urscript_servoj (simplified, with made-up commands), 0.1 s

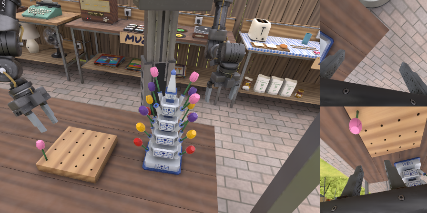R joints 68 70 -116 72 -20 26 45, 468 -563 212, 32 39 -87, -84 54 -6, 43. L joints 10 -3 -20 104 0 -114 20, 440 125 223, 0 0 -100, 0 100 0, 110. Torso joints 934. Camera 1062 -361 691, -76 26 -59, 27 96 7
right: servoj([1.1868, 1.2271, -2.0215, 1.2559, -0.3484, 0.4535, 0.7769])
right: rq_move(156)
left: servoj([0.1697, -0.0607, -0.3462, 1.8126, 0.0022, -1.9922, 0.3494])
left: rq_move(0)
set_torso([0.934])

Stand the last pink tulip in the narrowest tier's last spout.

right: servoj([1.0912, 1.1828, -1.9859, 1.0944, -0.3150, 0.4981, 0.8882])
left: servoj([0.1705, -0.0608, -0.3460, 1.8112, 0.0023, -1.9920, 0.3491])
